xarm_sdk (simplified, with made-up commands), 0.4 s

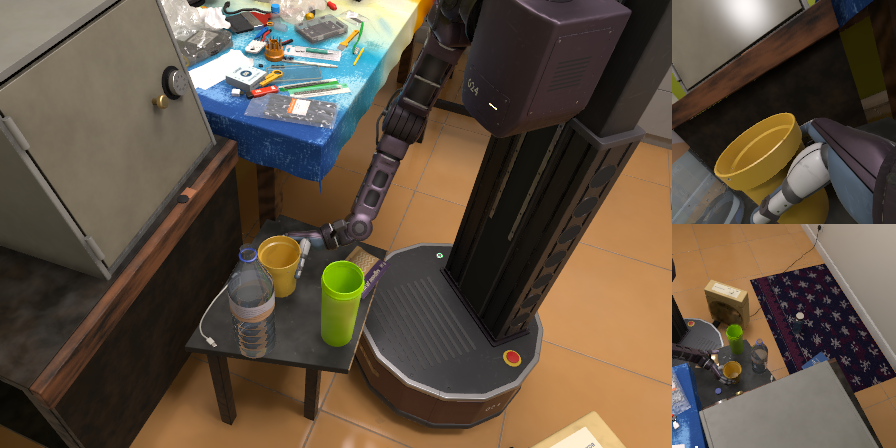R 460 -113 78, 80 50 -34, 53 -84 0, 81, tips 13 -11 103, 18 85 105, 4 80 106, -11 79 102, -23 90 84. Camera 698 609 1041, -31 -60 -73, -92 39 6
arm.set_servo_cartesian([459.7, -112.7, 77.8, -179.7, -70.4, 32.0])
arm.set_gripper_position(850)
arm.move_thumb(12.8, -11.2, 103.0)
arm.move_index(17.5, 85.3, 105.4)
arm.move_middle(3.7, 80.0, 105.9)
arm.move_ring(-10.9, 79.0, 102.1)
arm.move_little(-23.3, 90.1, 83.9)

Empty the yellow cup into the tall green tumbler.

arm.set_servo_cartesian([459.8, -113.3, 75.4, -179.6, -70.1, 31.9])
arm.set_gripper_position(701)
arm.move_thumb(12.2, 0.0, 106.0)
arm.move_index(17.1, 80.7, 106.1)
arm.move_middle(4.9, 70.4, 105.8)
arm.move_ring(-10.8, 77.7, 102.2)
